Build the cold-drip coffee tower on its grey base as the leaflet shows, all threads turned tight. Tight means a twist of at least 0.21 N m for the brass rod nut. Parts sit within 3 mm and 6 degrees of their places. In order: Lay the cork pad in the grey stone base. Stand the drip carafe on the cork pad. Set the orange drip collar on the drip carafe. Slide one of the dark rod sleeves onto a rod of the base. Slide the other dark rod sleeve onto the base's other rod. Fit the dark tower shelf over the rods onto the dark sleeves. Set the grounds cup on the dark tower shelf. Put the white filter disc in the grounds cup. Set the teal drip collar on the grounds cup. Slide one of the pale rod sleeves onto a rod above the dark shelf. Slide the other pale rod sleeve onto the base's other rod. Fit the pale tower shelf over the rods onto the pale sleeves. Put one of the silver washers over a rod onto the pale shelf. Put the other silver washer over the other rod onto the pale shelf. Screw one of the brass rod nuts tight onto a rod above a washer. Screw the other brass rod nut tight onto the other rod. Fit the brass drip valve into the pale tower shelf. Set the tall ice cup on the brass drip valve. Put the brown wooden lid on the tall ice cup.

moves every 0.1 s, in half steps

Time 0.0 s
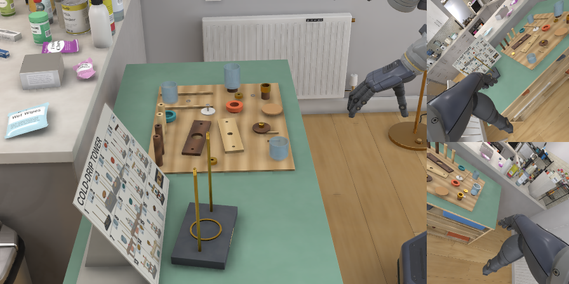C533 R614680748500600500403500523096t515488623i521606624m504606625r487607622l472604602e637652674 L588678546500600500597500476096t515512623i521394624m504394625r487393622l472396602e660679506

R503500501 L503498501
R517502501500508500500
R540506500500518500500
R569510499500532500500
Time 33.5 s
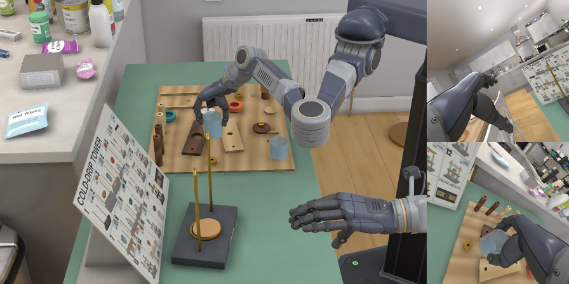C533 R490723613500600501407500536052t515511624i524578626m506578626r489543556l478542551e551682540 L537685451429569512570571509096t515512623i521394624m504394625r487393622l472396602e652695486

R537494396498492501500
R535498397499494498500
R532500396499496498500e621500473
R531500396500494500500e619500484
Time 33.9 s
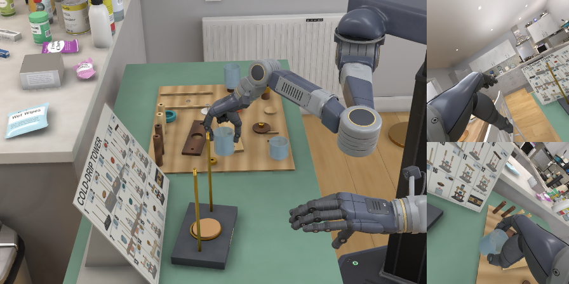C533 R498723590500600500405500532052t515511624i524578626m506578626r489543556l478542551e578683532 L537685451429569512570571509096t515512623i521394624m504394625r487393622l472396602e652695486

R528502395500494500500e610502495
R526504396499494498500
R524504396497494499500
R522506395498494501500t501510500
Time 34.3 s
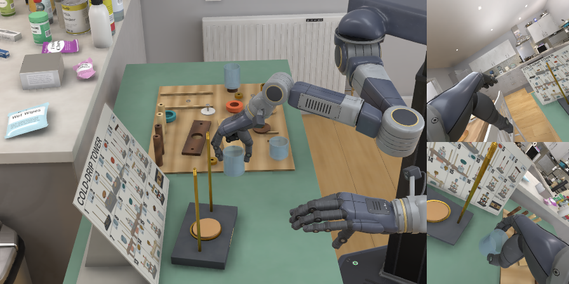C533 R503724567500600500404500527052t515511624i524578626m506578626r489543556l478542551e599684532 L538685451429569512570571509096t515512623i521394624m504394625r487393622l472396602e652695486

R521508393500494500500
R521508393499494498500e546506513
R520508395497494499500e533504511
R517508394498494501500e524506509
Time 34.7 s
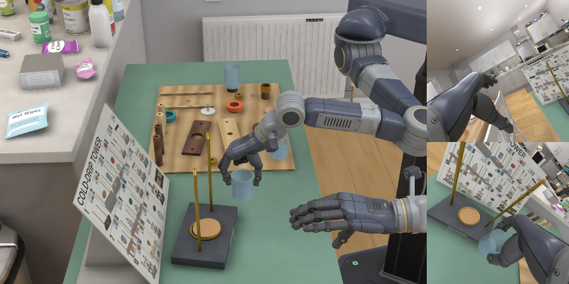C533 R508726543500600500403500523052t515511625i524578626m506578626r489543556l478542551e610686535 L538685451429569512570571509096t515512623i521394624m504394625r487393622l472396602e652695486

R510510398500494500500e508506504
R485512417e477502493
R454516441498496501500
R432516475
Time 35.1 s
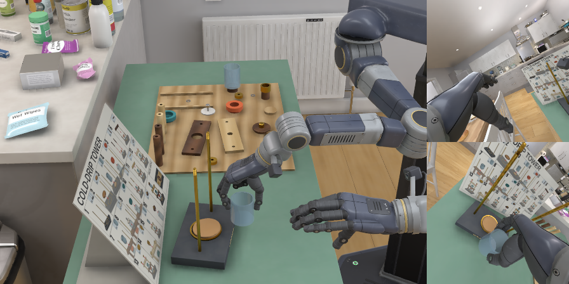C533 R505729524500600500402500519052t515511625i524578626m506578626r489543556l478542551e607687535 L538685451429569512570571509096t515512623i521394624m504394625r487393622l472396602e652695486

R421514503
R423510516e425496488
R432510517e432494492
R452512513e449500497
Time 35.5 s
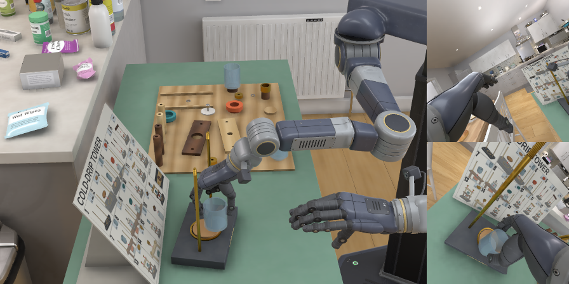C533 R488732525500600500402500519052t515511625i524578626m506578626r489543556l478542551e591687532 L537685451429569512570571509096t515512623i521394624m504394625r487393622l472396602e652695486

R469512510500500500500
R485508505
R497502503
hold
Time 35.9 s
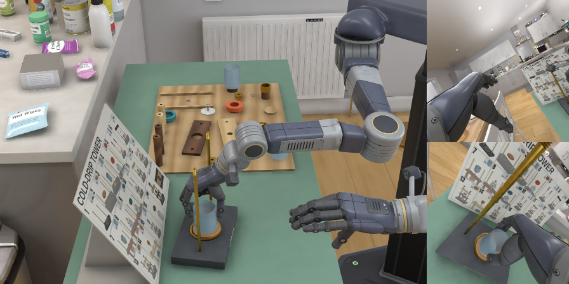C533 R484734526501600500402501519052t515511625i524578626m506578626r489543556l478542551e587687532 L537685451429569512570571509096t515512623i521394624m504394625r487393622l472396602e652695486

hold
hold
hold
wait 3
R523498499
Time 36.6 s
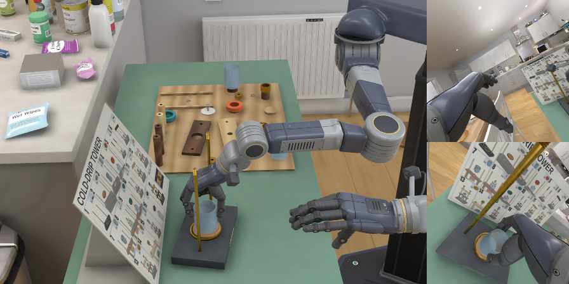C533 R484734526500600500402500519052t515511625i524578626m506578626r489543556l478542551e587687532 L538685451429569512570571509096t515512623i521394624m504394625r487393622l472396602e652695486

R546498498
R559498501
R562498504e557504507
R553500517e549502508
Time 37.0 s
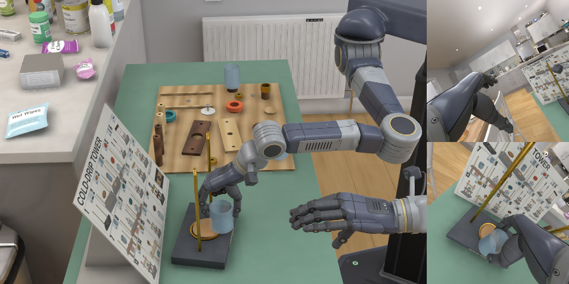C533 R495734526500600500402500519052t515511625i524578626m506578626r489543556l478542551e599689533 L538685451429569512570571509096t515512623i521394624m504394625r487393622l472396602e652695486

R538502528e536504508
R522506529
R507508523
R498506515
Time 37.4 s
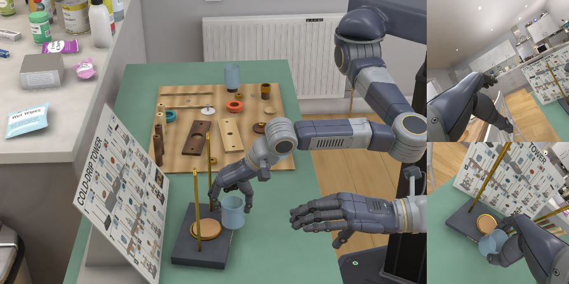C533 R501735531500600500402500519052t515511625i524578626m506578626r489543556l478542551e604690535 L538685451429569512570571509096t515512623i521394624m504394625r487393622l472396602e652695486

R494502506
R494500502
R496498499
R496498499
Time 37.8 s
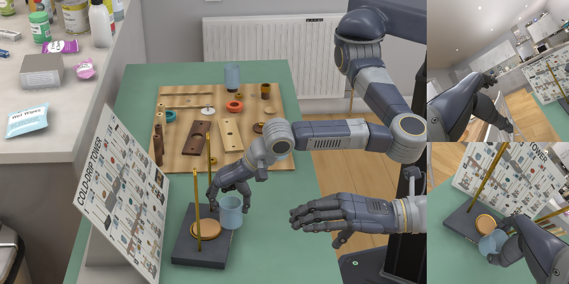C533 R499736531500600500402500519052t515511625i524578626m506578626r489543556l478542551e603690535 L538685451429569512570571509096t515512623i521394624m504394625r487393622l472396602e652695486

R496498499
R496498501
hold
hold
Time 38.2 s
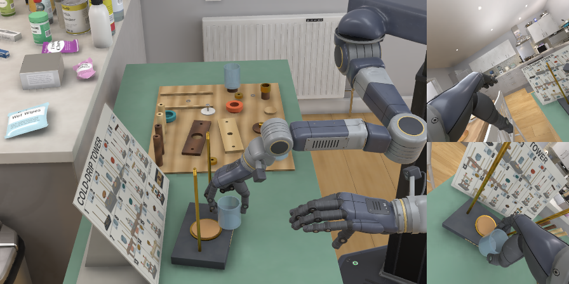C533 R498736531500600500402500519052t515511625i524578626m506578626r489543556l478542551e602690534 L538685451429569512570571509096t515512623i521394624m504394625r487393622l472396602e652695486

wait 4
R501500504
hold
hold
R501498502
hold
R500498500
R498492494
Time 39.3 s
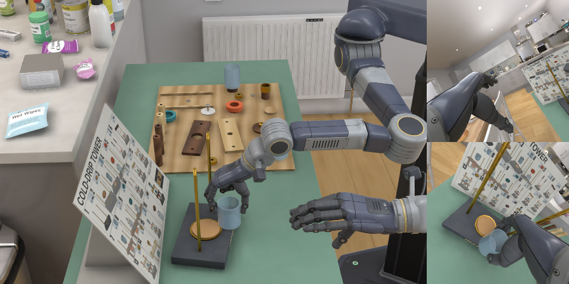C533 R498736531500600500402500519052t515511625i524578626m506578626r489543556l478542551e602690534 L538685451429569512570571509096t515512623i521394624m504394625r487393622l472396602e652695486

R494486487
R481488479
R466492473
R457496482e453490491
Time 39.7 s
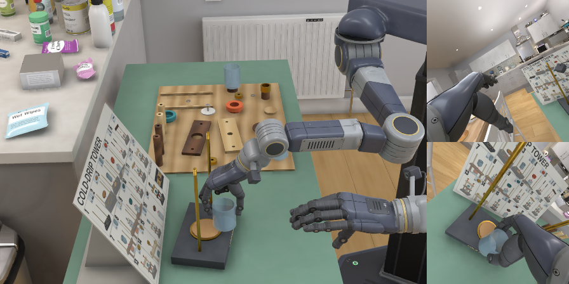C533 R494734527500600500402500519052t515511625i524578626m506578626r489543556l478542551e597689533 L538685451429569512570571509096t515512623i521394624m504394625r487393622l472396602e652695486

R453498496e450490493
R456500505e455494495
R463500509
R479500507
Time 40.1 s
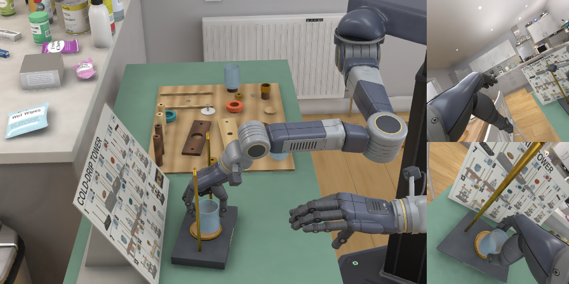C533 R484734527501600500402501519052t515511625i524578626m506578626r489543556l478542551e588687532 L537685451429569512570571509096t515512623i521394624m504394625r487393622l472396602e652695486

hold
hold
hold
hold
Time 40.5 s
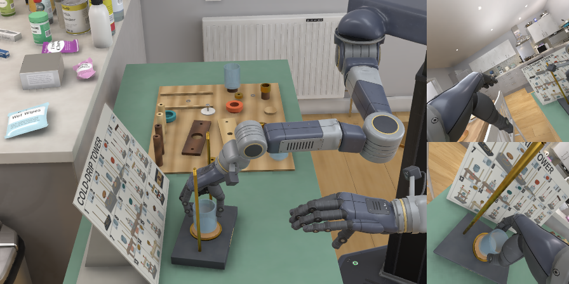C533 R483734527500600500402500519052t515511625i524578626m506578626r489543556l478542551e587688532 L538685451429569512570571509096t515512623i521394624m504394625r487393622l472396602e652695486

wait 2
R501502502
R503506501
R503508501
R501506502
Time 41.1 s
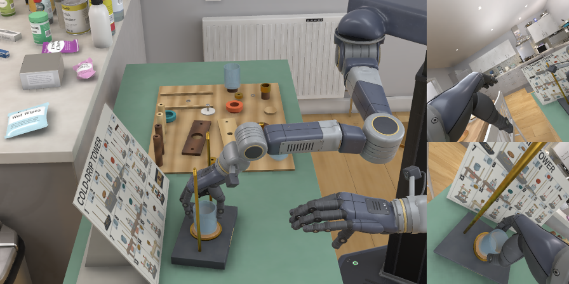C533 R483736527500600500402500519052t515511625i524578626m506578626r489543556l478542551e587688532 L538685451429569512570571509096t515512623i521394624m504394625r487393622l472396602e652695486

R501502502
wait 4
Rt500505500i500498500m500498500
Rt500501500i500499500m500499500
Rt500499500i500502500m500502500
Rt500497500i500503500m500503500
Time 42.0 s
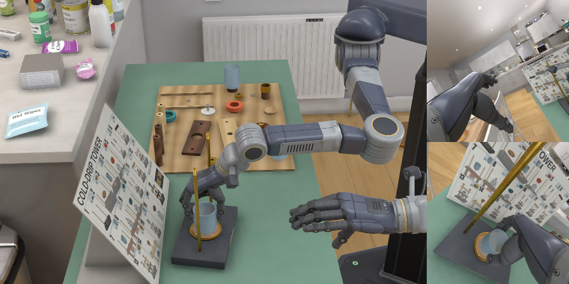C533 R483736527500600500402500519055t515510625i524580626m506580626r489543556l478542551e587689532 L538685451429569512570571509096t515512623i521394624m504394625r487393622l472396602e652695486

Rt500496500i500504500m500504500
Rt500493500i500509500m500509500r500499502l500499501
Rt500496500r501496504l501497503
Rr500499505l500499504
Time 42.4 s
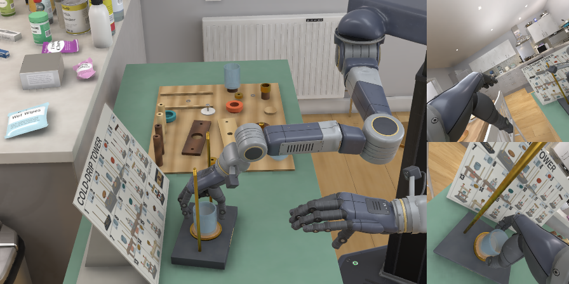C533 R483736527500600500402500519070t515504625i524589626m506588626r490541558l478540553e587689532 L538685451429569512570571509096t515512623i521394624m504394625r487393622l472396602e652695486

Rr500499503l501499503
Rr500501505l501499506
R501488502
R501468502
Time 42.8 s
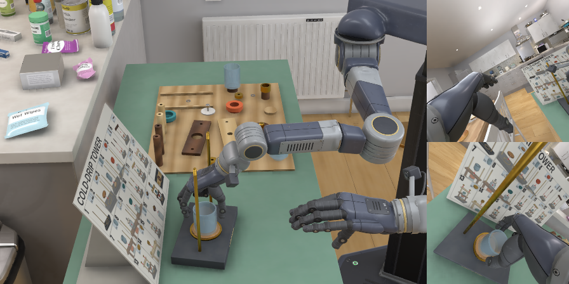C533 R483734527500600500402500519070t515504625i524589626m506589626r490541564l479539559e587688532 L538685451429569512570571509096t515512623i521394624m504394625r487393622l472396602e652695486

R505454503i499500500r500500502
R511448501e505472494
R534456496r500499501e526478496
R570472489r500499501e561494502
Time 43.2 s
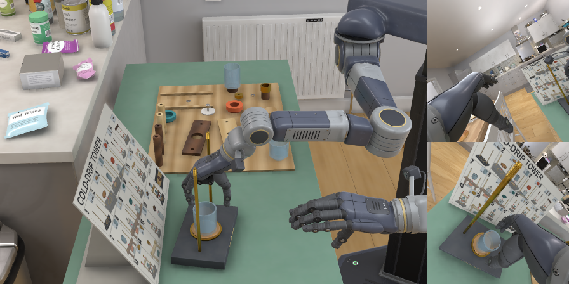C533 R489725526500600500402500519070t515504625i523589626m506589626r490541566l479539559e590683531 L537685451429569512570571508096t515512623i521394624m504394625r487393622l472396602e652695486

R595484483e585506509
R606488484e591510518
R593492509e584508522
R563496554500502500500e558506520
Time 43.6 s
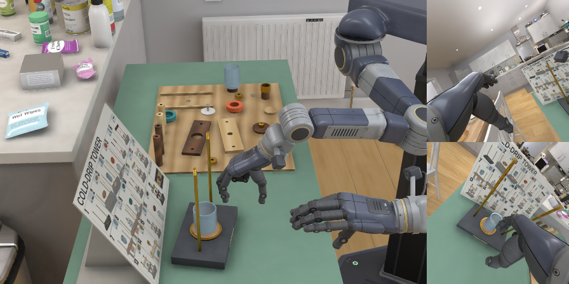C533 R509722526500600500402500519070t515504625i523589626m506589626r490540566l479539559e609685535 L538685451429569512570571509096t515512623i521394624m504394625r487393622l472396602e652695486

R527502588499504498500e528502510
R496506602501504497500e497502499
R479508607502504499500e474498491
R476508610500504500500
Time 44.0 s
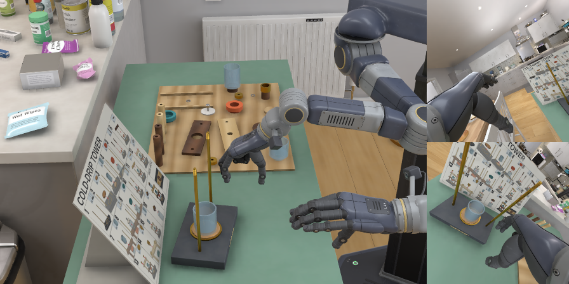C533 R508724548500600500402500522070t515504625i523589626m506589626r490540566l479539559e611685535 L538685451429569512570571509096t515512623i521394624m504394625r487393622l472396602e652695486

R478506610
R477506608500504500500
R477506608
R478506610502504499500e419498488
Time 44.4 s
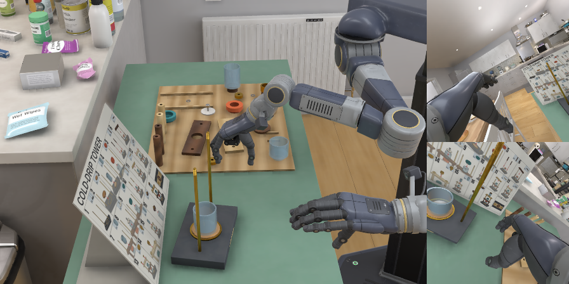C533 R503725572500600500403500524070t515504625i523589626m506589626r490540566l479539559e598685532 L538685451429569512570571509096t515512623i521394624m504394625r487393622l472396602e652695486

R480506611e408500493
R484506610500502500500e400508502
R486506609501504502500e399508511
R488508610501504502500
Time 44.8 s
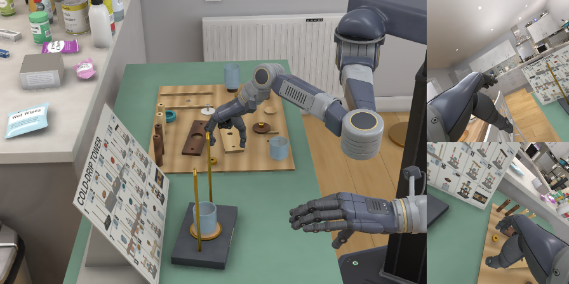C533 R499727595500600500404500527070t515504625i523589626m506589626r490540566l479539559e576685532 L538685451429569512570571509096t515512623i521394624m504394625r487393622l472396602e652695486

R490508610500504500500
R495506611500504500500
R498506609e389508555
R501506611500502500500e393508567
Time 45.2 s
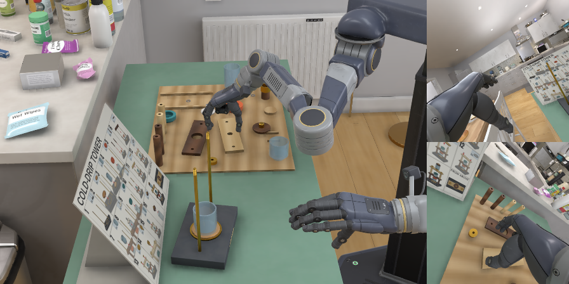C533 R498729619500600500404500529070t515504625i523589626m506589626r490540566l479539559e550688542 L537685451429569512570571509096t515512623i521394624m504394625r487393622l472396602e652695486

R505506611500504500500e400508577
R509506610501504502500e411508584
R513506609501504502500e422506591
R517506610e430504597
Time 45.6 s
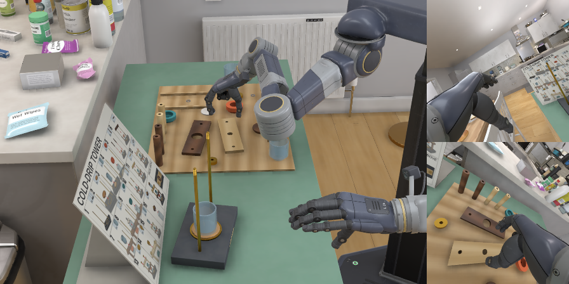C533 R500730644500600500405500531070t515504625i523589626m506589626r490540566l479539559e530689562 L537685451429569512570571508096t515512623i521394624m504394625r487393622l472396602e652695486

R521506609500504500500e441506600
R523506608500504500500e451504605
R525506607502504499500e464506606
R525506607503504501500e473504603
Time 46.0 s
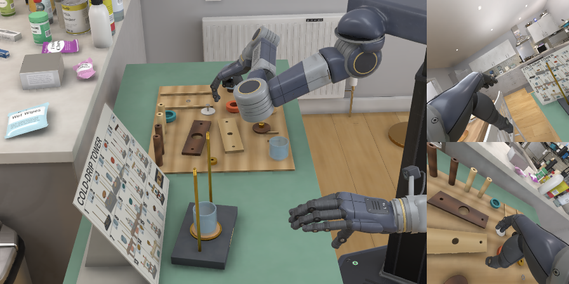C533 R504732667501600500406501534070t515504625i523589626m506589626r490540566l479539559e518690586 L537685451429569512570571509096t515512623i521394624m504394625r487393622l472396602e652695486

R523512602501504502500e483504600
R522524592e492506588
R516536566500502500500
R509542535
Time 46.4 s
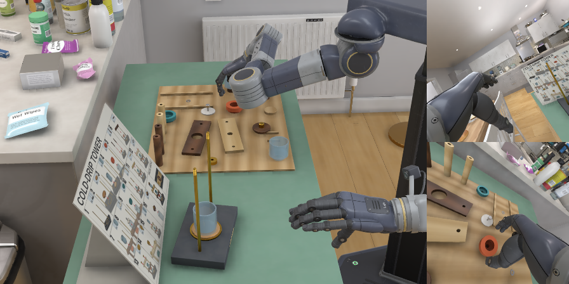C533 R508739685501600499406501535070t515504625i523589626m506589626r490540566l479539559e516692606 L537685451429569512570571508096t515512623i521394624m504394625r487393622l472396602e652695486

R505534511
R503516503
hold
hold
hold
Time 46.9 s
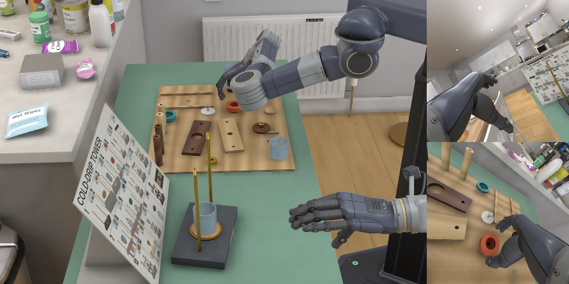C533 R508742686500600500407500536070t515504625i523589626m506589626r490540566l479539559e517694607 L537685451429569512570571508096t515512623i521394624m504394625r487393622l472396602e651695486

hold
hold
hold
R504498499
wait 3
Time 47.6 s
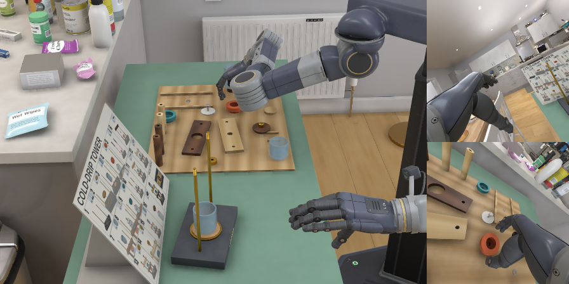C533 R508742685500600500407500536070t515504625i523589626m506589626r490540566l479539559e517694607 L537685451429569512570571509096t515512623i521394624m504394625r487393622l472396602e651695486

R502514499
R503528497
R503532497
R503528501e503506495
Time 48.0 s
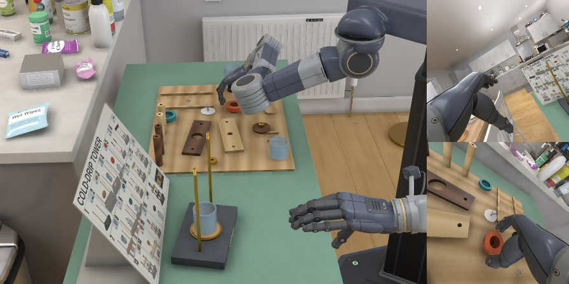C533 R508747685500600500407500536070t515504625i523589626m506589626r490540566l479539559e518697606 L537685451429569512570571509096t515512623i521394624m504394625r487393622l472396602e651695486

R503518501e501502496
hold
hold
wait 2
R501498502t500503500i500497500m500495500
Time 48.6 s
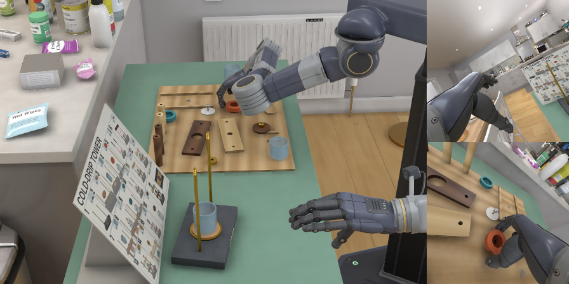C533 R508750685500600500407500536070t515504625i523589626m506589626r490540566l479539559e518697606 L537685451429569512570571509096t515512623i521394624m504394625r487393622l472396602e651695486

hold
R501498502t500503500i500496500m500495500
Rt500503500i500496500m500495500
Rt500503500i500496500m500494500
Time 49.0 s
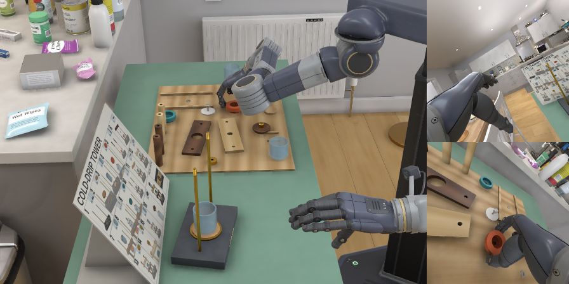C533 R508749685500600500407500536062t515507625i523585626m506583626r490540566l479539559e518697606 L537685451429569512570571509096t515512623i521394624m504394625r487393622l472396602e651695486

Rt500503500i500496500m500494500
Rt500503500i500496500m500494500
Rt500504500i500496500m500497500
Rt500499500i500495500m500500499
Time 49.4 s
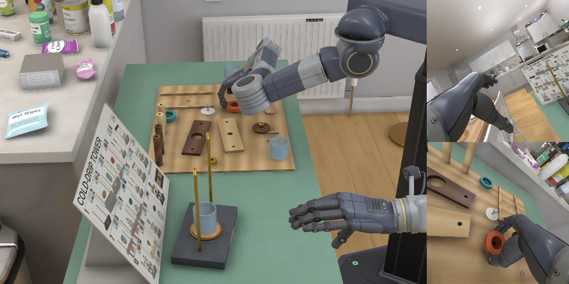C533 R508749685500600500407500536055t515509625i523580626m506578626r490540566l479539559e518697606 L537685451429569512570571509096t515512623i521394624m504394625r487393622l472396602e651695486

Ri500495500m500500499
Ri500494500
Rt500504500i500499500m500498500
R503496501t500510499i500499499m500496499r500500498l500501499
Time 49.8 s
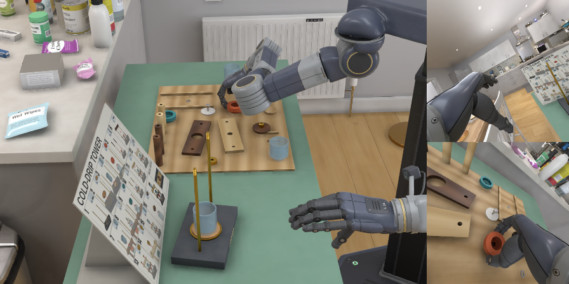C533 R508749685500600500407500536054t515507625i523576626m506577625r490540566l479539559e518697606 L537685451429569512570571509096t515512623i521394624m504394625r487393622l472396602e651695486

R503490501t501514499i500497499m500494499r500500497l501500497
R503474501i500495499r500500497l501500497
R503460501t500512499i499492499m500492498r500500497l501500497
R504452499r500500497l501500497
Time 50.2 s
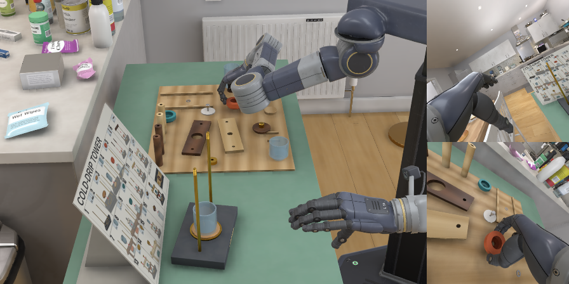C533 R508745685500600500407500536051t515510624i524577625m506577625r490540563l479539556e517695606 L537685451429569512570571509096t515512623i521394624m504394625r487393622l472396602e651695486

R502452499i499493499r500500497
R503470501t501513499m500493499r500500497l500500498e494482500
hold
Rr500501497l500501498
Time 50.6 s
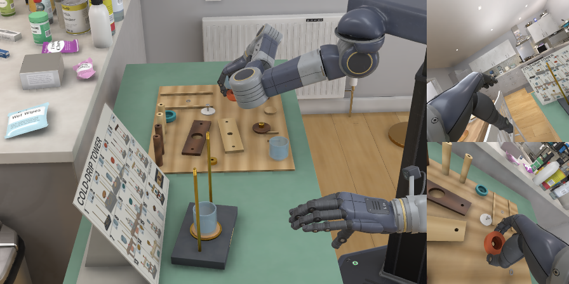C533 R508738685500600500407500536051t515510624i524576625m507576625r490540559l479539553e516692607 L537685451429569512570571509096t515512623i521394624m504394625r487393622l472396602e651695486

R502500499
hold
hold
R495492478t501512499i500495499r499501499l500501499
R488486454t501511500m500494499
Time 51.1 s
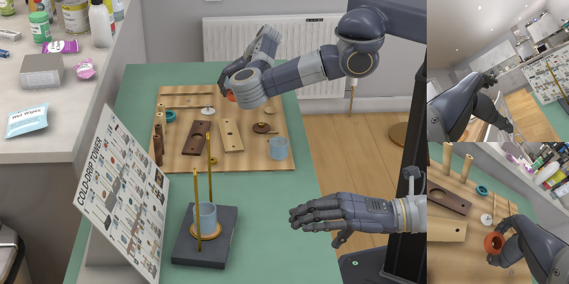C533 R507738683500600500407500536051t515510624i524576625m507576625r490541557l479540552e516692605 L537685451429569512570571508096t515512623i521394624m504394625r487393622l472396602e651695486

R482478428500498500500t501510500m500495499r499501499e503492422
R478474410500496500500i499496500r500502499l500501500e508488405
R477472400500496500500t501510500e518488398
R481472399r500501500e529490392
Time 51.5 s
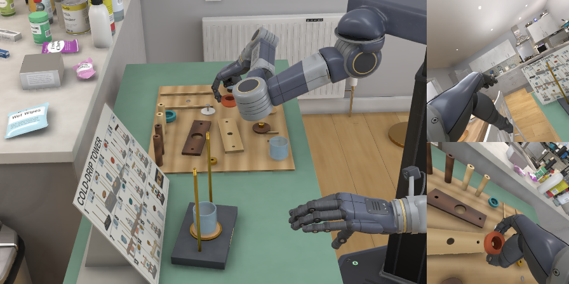C533 R502733664500600500406500534052t516509625i524576625m507576625r490543556l478542551e518690585 L537685451429569512570571509096t515512623i521394624m504394625r487393622l472396602e652695486

R483474398500498500500t500509500e540490393
R485476398498496501500t500509499e548492397
R489478397498496501500e558490402
R493480397500496500500e570490403
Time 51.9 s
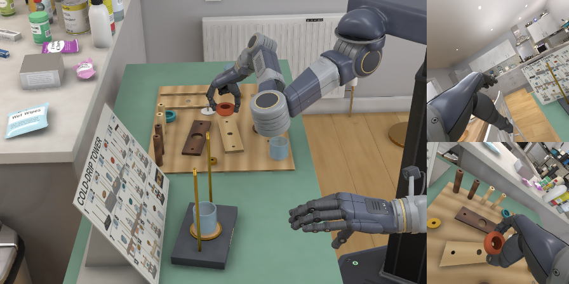C533 R498728642500600500405500532052t516509625i524576626m507576625r490543556l478542551e529688562 L537685451429569512570571509096t515512623i521394624m504394625r487393622l472396602e652695486

R495480397500496500500r500500501l500500501
R496482394
R501484395497496499500
R505486396e603492432
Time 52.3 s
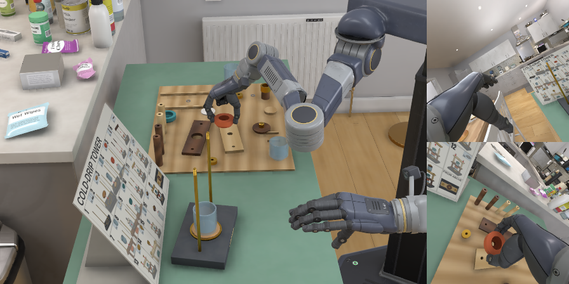C533 R497724618500600500404500529052t516509624i524576626m507576625r490543557l478542552e548687544 L537685451429569512570571509096t515512623i521394624m504394625r487393622l472396602e652695486

R507486395500496500500e613492440
R509488395500496500500e617494451
R511490394500496500500
R513492395500496500500
